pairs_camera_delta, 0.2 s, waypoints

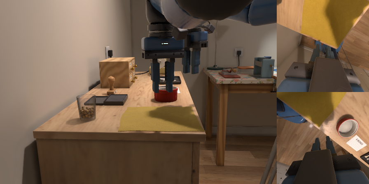R 175 -74 815, 3 98 22, -69 -13 71, 23. L 60 -13 613, 2 98 22, 99 -6 14, 23. Camera 236, -3 -97 -22

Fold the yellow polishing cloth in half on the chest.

R: position x=-9 y=+48 z=-21 rotation rx=-1.1 ry=-34.7 rz=-7.6 | L: position x=+62 y=+28 z=+7 rotation rx=+0.7 ry=+11.0 rz=+2.2
